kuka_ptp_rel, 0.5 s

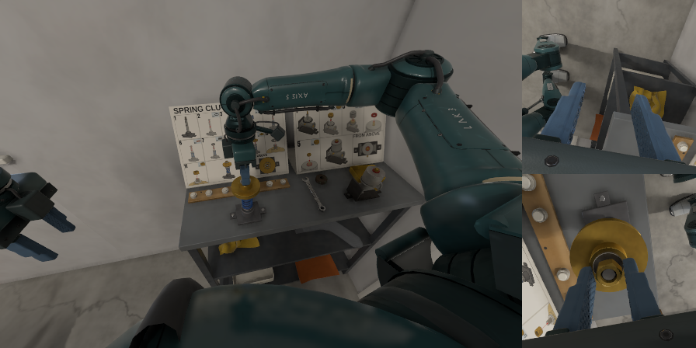R joints 105 35 -102 104 -79 84 167, 443 -125 178, 0 0 -100, -98 18 0, 28. L joints 128 57 -125 117 -73 80 -49, 395 260 196, -1 0 -100, 98 -19 -1, 46. Torso joints 421. Base. Camera 106 -32 505, 68 -28 -68, -39 -92 0

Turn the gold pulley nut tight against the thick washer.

R: PTP_REL {A1 -0.02, A2 -0.01, A3 -0.04, A4 0.18, A5 -0.25, A6 -0.11, A7 0.69}
R: GRIP(33.0)
L: PTP_REL {A1 0.02, A2 0.00, A3 0.00, A4 0.06, A5 -0.01, A6 -0.01, A7 0.06}
